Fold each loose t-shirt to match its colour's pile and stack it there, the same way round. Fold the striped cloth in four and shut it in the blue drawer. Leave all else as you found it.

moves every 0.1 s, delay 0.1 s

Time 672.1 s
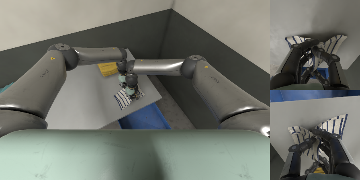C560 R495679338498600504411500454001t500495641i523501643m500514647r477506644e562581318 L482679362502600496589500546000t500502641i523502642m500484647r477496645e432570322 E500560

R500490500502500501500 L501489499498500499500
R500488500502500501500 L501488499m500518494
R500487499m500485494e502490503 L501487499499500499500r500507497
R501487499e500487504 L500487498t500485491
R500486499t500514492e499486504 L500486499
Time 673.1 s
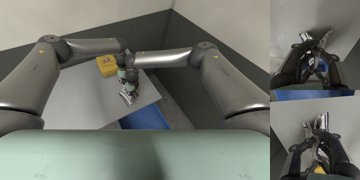C560 R495665338497600507411500454001t500495641i523501643m500514647r477505644e564567322 L483665362504600493589500546000t500501642i523503642m500484648r477497644e429562323 E500560

R501485499 L501485498
R501484499e503488501 L500485499
R501486498500500501500e500483502 L500486499
R501486499e500484502 L501486499e502490500
R500487498e500488501 L501486499e503489501
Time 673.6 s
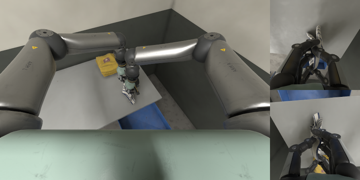C560 R495658338496600507411500454001t500495641i523501643m500514647r477505644e565560323 L483658362504600493589500546000t500501642i523504642m500484648r477498644e428557323 E500560

R501487498 L500486499499500500500e504488501
R501488498 L500488498e504489501
R501489498e498490501 L501489499
R500490499e497486501 L500490499
R500491499501500500500e499487501 L500491499
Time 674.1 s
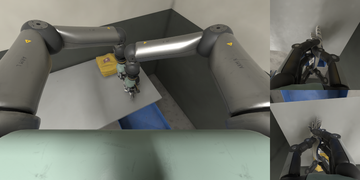C560 R495652338496600507411500454001t500495641i523501643m500514647r477505644e565554323 L483652362504600492589500546000t500501642i523504642m500484648r477498644e428552323 E500560

R501493498e500493500 L500493499
Re500498500
hold
hold
hold
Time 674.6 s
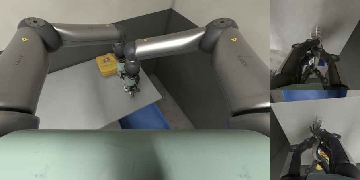C560 R495650338496600508411500454001t500495641i523501643m500514647r477505644e565551323 L483650362504600492589500546000t500501642i523504642m500484648r477498644e428551323 E500560

hold
hold
hold
hold
hold
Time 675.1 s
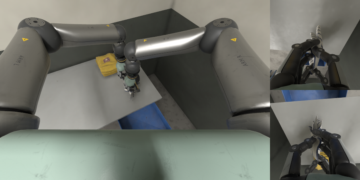C560 R495650338496600508411500454001t500495641i523501643m500514647r477505644e565551323 L483650362504600492589500546000t500501642i523504642m500484648r477498644e428551323 E500560

hold
hold
hold
hold
hold
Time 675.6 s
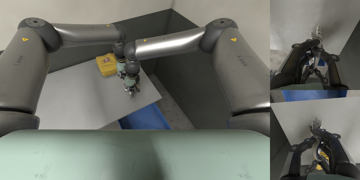C560 R495650338496600508411500454001t500495641i523501643m500514647r477505644e565551323 L483650362504600492589500546000t500501642i523504642m500484648r477498644e428551323 E500560

hold
hold
hold
hold
hold
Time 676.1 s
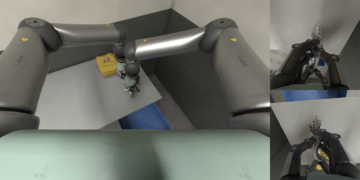C560 R495650338496600508411500454001t500495641i523501643m500514647r477505644e565551323 L483650362504600492589500546000t500501642i523504642m500484648r477498644e428551323 E500560

R503498500500496500500 L499499497500496499500
R505498501501492500500 L498498496501492499500
R507498501501490499500 L498498495501489499500
R508497501501488499500 L499498494501487499500
R509497502501486499500 L499498494501486499500
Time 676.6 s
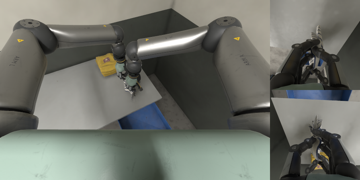C560 R498649339496600508419501441001t500496641i523501643m500514647r477505644e568550323 L482649361506600494581498559000t500501642i523504642m500484648r477498644e423552322 E500560

R511498503501486499500 L499497493501486498500
R511498504502485499500 L500498492500485498500
R510497504502484499500 L501498493501484499500
R511498504502483499500t500514492i500498499e509491498 L501499492501483499500
R512499503502482499500 L502499492501483498500
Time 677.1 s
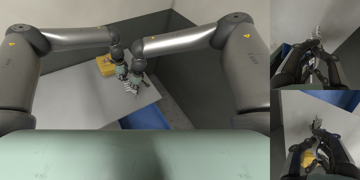C560 R503648342495599510440505420001t500496641i523501642m500514647r477505644e573546322 L482648357510599498560495580000t500501642i523504642m500484648r477498644e416554320 E500560

R511499504502482499500 L503499491502482498500
R511499505502483500500 L504499491503482499500
R511499506503483500500 L504500491502483499500
R511499506503484499500 L505499492502484499500
R510499505502484499500m500484494 L505499492502484499500
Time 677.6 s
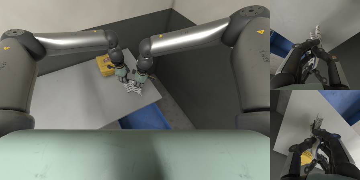C560 R509648345493599512469510405001t500496641i523501642m500514647r477505644e578543320 L484648354512599506530490595000t500501642i523504642m500484648r477498644e411557319 E500560

R509499505502485500500 L505499492502485499500
R509499505502487500500 L505499492502487500500
R508499505502488500500 L505499492502488500500
R507499505502489500500 L505500493502489499500
R506499504502491499500 L504500494501491499500
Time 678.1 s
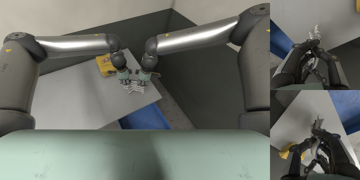C560 R513648349490599513494513401001t500496641i523501642m500514647r477505644e583541319 L487648350511598513506486599000t500501642i523504642m500484648r477498644e411559319 E500560

R503499501501495500500 L502499496501495500500
L501499498
R501500499500500500500
hold
hold
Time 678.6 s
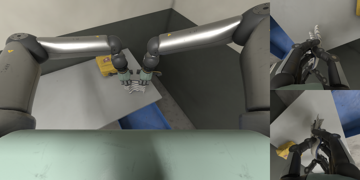C560 R514648349490599514499514401001t500496641i523501642m500514647r477505644e584541319 L488648349511598514501485599000t500501642i523504642m500484648r477498644e412559319 E500560

R500499498
hold
hold
B497496504
B491489513
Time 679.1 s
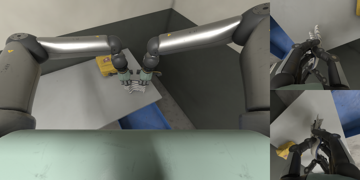C560 R514648349490599514499513401001t500496641i523501642m500514647r477505644e584541318 L488648349511598514501486599000t500501642i523504642m500484648r477498644e413559319 E500560

L500498498500499500500 B484480523
L502497496e500497500 B477471532
B471463541
B467457548
B464451554
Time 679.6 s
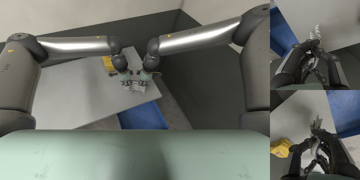C560 R515649349490599514499514401000t500496641i523501642m500514647r477505644e585542319 L488649349511598514501486599000t500501642i523504642m500484648r477498644e413559319 E500560

B462449556
B461448558
B463450556
B464452553
B467457548
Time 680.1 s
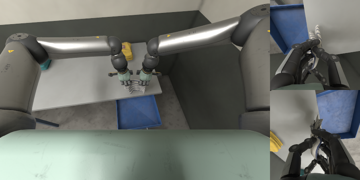C560 R514649350490599514499514401000t500496641i523500642m500514647r477505644e583542320 L488649350511598514501485599000t500501642i523504642m500484648r477498644e412560320 E500560

B472463542
B477470535
B483479525
B490487514
hold
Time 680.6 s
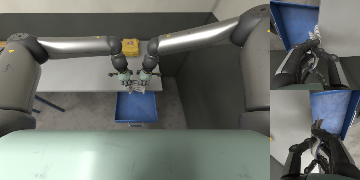C560 R514649350489598514499514401000t500496641i523500642m500514647r477505644e582542320 L488649350511598514501485599000t500501642i523504642m500484648r477498644e411560320 E500560

hold
L498500500
hold
hold
hold
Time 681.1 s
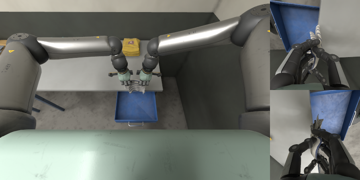C560 R514649349490599514499514401000t500496641i523500642m500514647r477505644e584542319 L488649349511598514501486599000t500501642i523504642m500484648r477498644e413559319 E500560

hold
hold
hold
hold
hold
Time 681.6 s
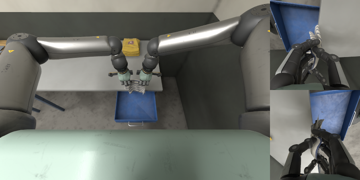C560 R514649349490599514499514401000t500496641i523500642m500514647r477505644e584542319 L488649349511598514501486599000t500501642i523504642m500484648r477498644e412559319 E500560

hold
hold
L500499499
hold
hold
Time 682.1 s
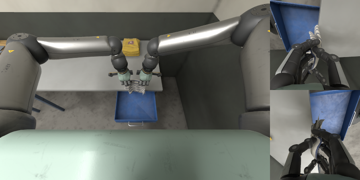C560 R514649349490599514499514401000t500496641i523500642m500514647r477505644e583542319 L488649350511598514501486599000t500501642i523504642m500484648r477498644e412559319 E500560

hold
hold
hold
hold
hold
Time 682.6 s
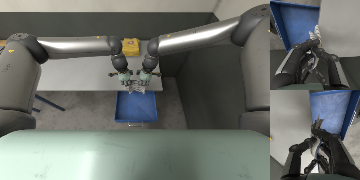C560 R514649349490599514499514401000t500496641i523500642m500514647r477505644e583542319 L488649349511598514501486599000t500501642i523504642m500484648r477498644e412559319 E500560

hold
hold
hold
hold
R500502499501500500500 L500502499
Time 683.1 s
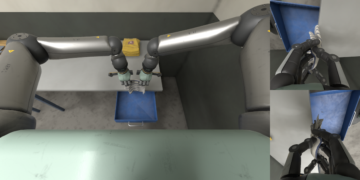C560 R514649349490599514499514401000t500496641i523500642m500514647r477505644e584542319 L488649349511598514501486599000t500501642i523504642m500484648r477498644e412559319 E500560

R501505499 L500505499501500500500
R501507498501500500500 L500507498502500500500
R501508498502500500500 L500507498
R501508498 L500508499501500500500
R501508499502500500500 L501509499502500500500
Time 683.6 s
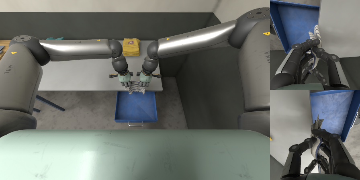C560 R514653349490598516499516401000t500496641i523500642m500514647r477505644e583545319 L488653350511598516501484599000t500501642i523504642m500484648r477498644e413562319 E500560

R501509500 L501509499502501500500
R501510499502500500500 L500509500502501500500
R501510499502500500500 L500510500502500500500
R501510498502500500500 L500511499502500500500
R501511499502501500500 L500511499502500500500
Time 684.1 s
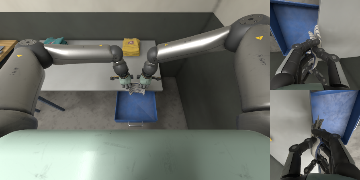C560 R515659349490598519499519402000t500496641i523500642m500514647r477505644e583548320 L489659350511597519502480598000t500501642i523504642m500484648r477498644e413565319 E500560

R501511499502501500500 L500511500502500500500
R501511500503500500500 L500511501502500500500
R501511500503500500500 L500512500503500500500
R501512500503500500500 L501512500503500500500
R501513500503500500500 L501512501503500500500
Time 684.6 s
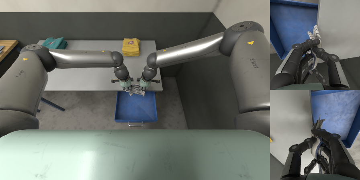C560 R515666350490597524498524403000t500496641i523500642m500514647r477505644e582553320 L489666351511597523502476597000t500501642i523504642m500484648r477498644e414570318 E500560

R502513502503500500500 L501512502503500500500
R502513504503500500500 L501513503503500500500
R502512505503500500500e496506501 L500513504503500500500
R502512506503500500500 L501513505503500500500
R501513505503500500500 L501513506503500500500
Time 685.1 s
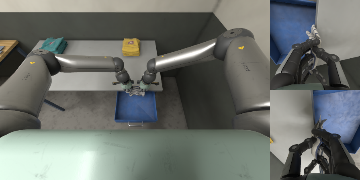C560 R516673353490595529498529404000t500496641i523500642m500514647r477505644e581558320 L490673353511595528502471596000t500501642i523504642m500484648r477498644e415574318 E500560

R501513505503500500500 L500513506503500500500
R502511505503500500500 L500512505503500500500
R502512502503500500500 L500512502503500500500
R501512499503500500500 L500511500503500500500
R501511497e504516497 L501511497
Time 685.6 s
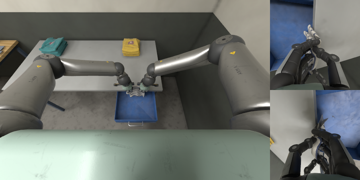C560 R516681355491594534498534406000t500496641i523500642m500514647r477505644e579563320 L490681356511594533502467594000t500501642i523504642m500484648r477498644e417579317 E500560

R501510494e507518496 L500510494
R502510491e503514497 L500510491
R501510489e501510498 L499510489
R500510487 L499509488
R500509487 L499509488
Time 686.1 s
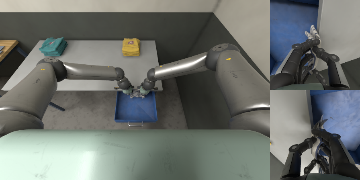C560 R516686351491594534498534406000t500496641i523500642m500514647r477505644e581570319 L490686352511594533502466594000t500501642i523504642m500484648r477498644e417582316 E500560

R500508488 L499508488
R500508489 L499508489
R500507490 L499508490
R500507490 L500508490
R500507490 L500507491
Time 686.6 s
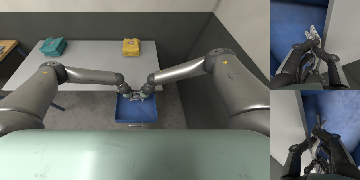C560 R516691346491594534498534406000t500496641i523500642m500514647r477505644e581574318 L490691346511594533502466594000t500501642i523504642m500484648r477498644e416585314 E500560

R500507491499500500500 L500506491
R500506491e503509497 L499506491499500499500e501501500
R500506491e506512495 L499506491e501501500
R501505491e506511495 L500505492
R501504493 L500505492
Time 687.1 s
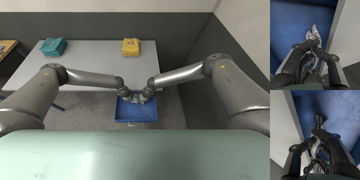C560 R516695342491594533498533406000t500496641i523500642m500514647r477505644e582579316 L490695342512594533502467594000t500501642i523504642m500484648r477498644e416587314 E500560

R500505492 L499504492
R500504493 L499503493
R500503494 L499503494
L500502496
R501500498
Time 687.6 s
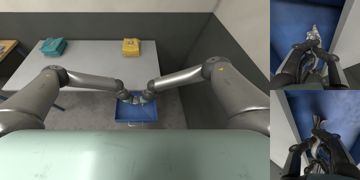C560 R516697339491594533498533406000t500496641i523500642m500514647r477505644e582581316 L490697339512594532502467594000t500501642i523504642m500484648r477498644e416589313 E500560

hold
hold
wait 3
R500495498499500500500 L499495499499500501500
R500491498 L499491499
R501490498499500500500 L500489498499500500500
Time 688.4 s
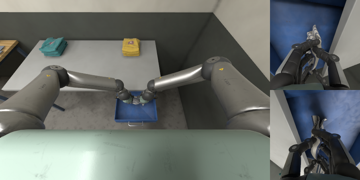C560 R516696339491594532498532405000t500496641i523500642m500514647r477505644e583580316 L490696339511594532502468595000t500501642i523504642m500484648r477498644e416588313 E500560

R500489497498500500500 L499489497498500500500
R500488497 L499489497
R501489497499500500500 L499489497499499500500
R500489496498500501500 L499488497498499500500
R501488496 L500488496498500500500
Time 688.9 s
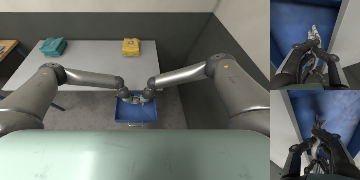C560 R516691337490595530498530404000t500496641i523500642m500514647r477505644e585576316 L490690338511595529502470595000t500501642i523504642m500484648r477498644e415585314 E500560

R501487496498500500500 L500488496498500500500
R500487495r500493497 L499487495
R500487494498500500500 L499487495498500500500
R500487494498500500500 L499487494498500500500
R500487495498500500500 L500487494498500501500
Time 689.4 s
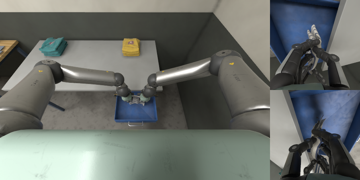C560 R516684335490596526498526403000t500496641i523500642m500514647r477505644e587573317 L490684336511596526502474597000t500501642i523504642m500484648r477498644e414582315 E500560

R501488493498500500500 L500487494498500501500
R501488493498500500500 L500487493498500500500
R500487492498500500500 L500487492498499500500
R500486491498500500500 L499487491498499500500
R500485490498500500500e501489502 L499486490498500500500
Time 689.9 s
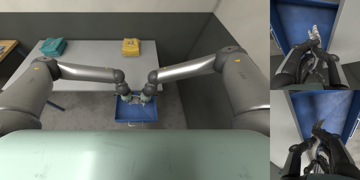C560 R516678331490597523498522403000t500496641i523500642m500514647r477505644e588569317 L490677332510597522502477597000t500501642i523504642m500484648r477498644e413579316 E500560

R500485489498500500500 L499485489498500500500
R500485487498500500500 L499485488498500500500
R500485486498500500500 L500485487498500500500
R500486486498500500500 L500486486498500500500
R500487485498500500500 L500487485498500500500
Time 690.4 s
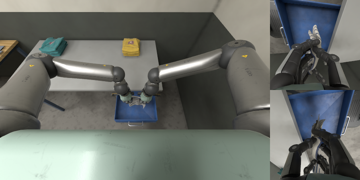C560 R516669325489598519498519402000t500496641i523500642m500514647r477505644e589564318 L489669326511598519502481598000t500501642i523504642m500484648r477498644e412575317 E500560

R500488485498500500500 L500488484498500500500
R500489485498500500500 L500489484497500500500e502492502
R500491484498500500500 L500491484e504487504
R500494483498500500500 L500494483498500500500e505485505
R499497483498500500500 L499497483498500500500e503491503
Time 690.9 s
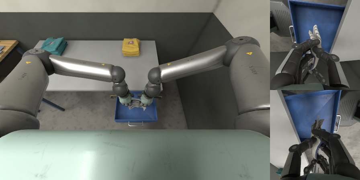C560 R516664317489598515498515401000t500496641i523500642m500515647r477505644e589562318 L489664318511598515502485599000t500501642i523504642m500484648r477498644e413570318 E500560

R499498482498500500500 L499498482497500500500
R500500480498500500500 L500500481
R500501479498500500500 L500501479498500500500
R499500478498500500500 L500500477e507496503
R499500478 L500501477499500500500e510490505
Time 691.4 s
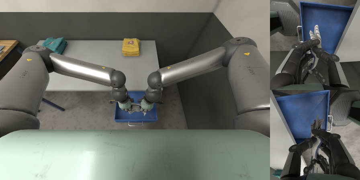C560 R515664307489599512498511401000t500496641i523500642m500515647r477505644e587563318 L489664308511599511502489599000t500501642i523504642m500484648r477498644e416569319 E500560

R500501479498500500500 L500501479498500500500e508494503
R501501487 L500500487
R500500495
hold
hold
